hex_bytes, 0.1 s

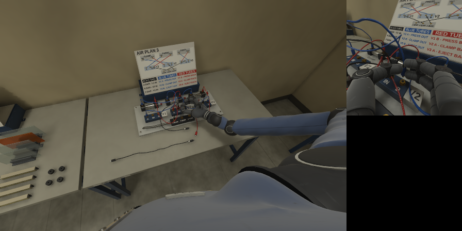R 72 748 665, -71 16 68, 69 -3 73, 3, tips 0 -15 159, 15 9 161, -15 12 161. Base. Head -16 53. Camera 829, 0 80 60, 100 0 0

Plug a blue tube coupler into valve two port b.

7E57FB7FD800800800FFF800800800800800800800800800800800800800800
